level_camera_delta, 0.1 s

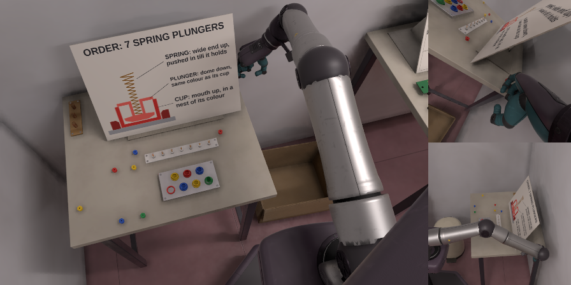R 99 876 705, 1 100 -1, -98 0 -18, 18, tips 17 24 106, 17 69 108, 7 44 74, -10 40 66, -21 39 60. Base. Camera 898, -2 88 47, 100 2 0

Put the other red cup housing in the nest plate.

R440509513501500501499t500500500i500500500m500500500r500500500l500500500 B500500500
